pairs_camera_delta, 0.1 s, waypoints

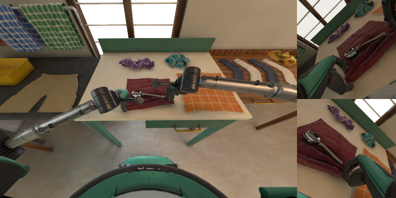R 110 3 509, 0 69 73, 0 -73 69, 0, tips 16 45 122, 24 55 124, 5 54 124, -10 43 56, -22 42 51. L -115 33 510, 0 58 81, 0 81 -58, 44, tips 15 -18 125, 24 -76 125, 6 -76 125, -10 -40 66, -21 -39 60. Base. Head 0 48. Camera 1303, 0 -58 -81

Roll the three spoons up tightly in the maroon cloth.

R: position x=+0 y=+0 z=+1 rotation rx=+0.3 ry=+0.0 rz=+0.0 thumb thumb_x=+1 thumb_y=+14 thumb_z=-6 index index_x=-2 index_y=-8 index_z=-3 middle middle_x=+0 middle_y=-7 middle_z=-3 ring ring_x=+0 ring_y=+0 ring_z=+0 little little_x=+1 little_y=-2 little_z=+2 | L: position x=-1 y=+0 z=+0 rotation rx=-0.3 ry=+0.0 rz=+0.0 grip=-1 thumb thumb_x=+0 thumb_y=+0 thumb_z=+0 index index_x=+0 index_y=+0 index_z=+0 middle middle_x=+0 middle_y=+0 middle_z=+0 ring ring_x=+0 ring_y=+0 ring_z=+0 little little_x=-1 little_y=+0 little_z=+0 | base forward=+0 left=+0 turn_left=+0.0
